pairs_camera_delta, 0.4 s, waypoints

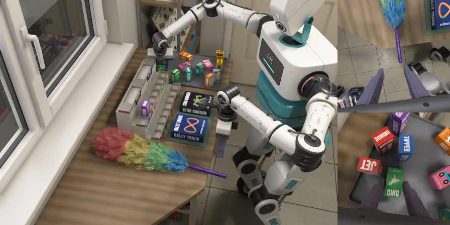R -43 -233 2074, 0 46 89, 100 -1 0, 48. L 198 134 1421, 0 74 68, 25 -65 71, 50. Base. Camera 1255, -1 -74 -67

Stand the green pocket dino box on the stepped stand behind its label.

R: position x=+0 y=+5 z=+4 rotation rx=-0.1 ry=-0.2 rz=+0.1 | L: position x=+0 y=+0 z=+0 | base forward=+0 left=+0 turn_left=+0.0
